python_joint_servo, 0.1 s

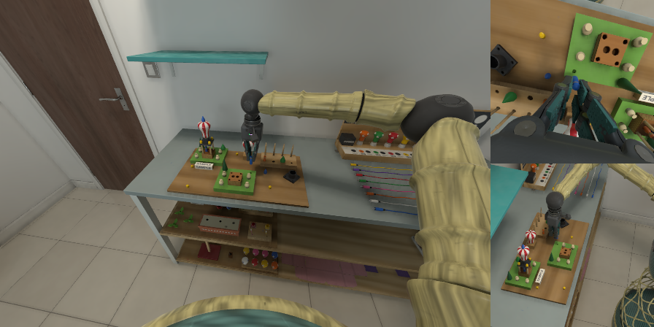R joints 109 29 78 98 106 85 -102, 741 -20 122, 0 -1 -100, 20 98 -1, 11. Torso joints 513. Camera 136 1 553, 78 1 -62, 1 -100 0
arm.servo_j([1.902, 0.509, 1.355, 1.717, 1.844, 1.491, -1.773])
arm.gripper.move(0.011)
torso.move(0.513)

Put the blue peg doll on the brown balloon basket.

arm.servo_j([1.910, 0.465, 1.362, 1.755, 1.859, 1.469, -1.668])
arm.gripper.move(0.000)
